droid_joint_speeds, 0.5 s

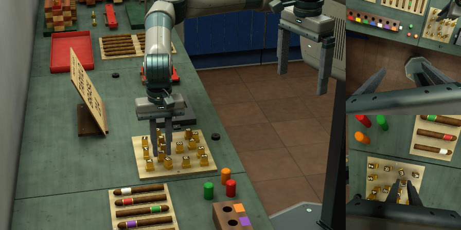R joints 93 14 -103 74 -84 79 -10, 693 -41 49, 0 0 -100, 94 -34 0, 26. L joints 120 51 -89 120 119 -101 72, 460 250 325, 0 0 -100, 0 -100 0, 128. Torso joints 702. Base. Camera 1361 1184 921, -44 -76 -48, -86 51 -3

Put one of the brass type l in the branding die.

[-0.01, 0.00, 0.00, -0.01, -0.01, -0.01, 0.00, 0.80, 0.00, 0.00, 0.00, 0.00, 0.00, 0.00, 0.00, 0.00, 0.000, 0.000, 0.000, 0.000]
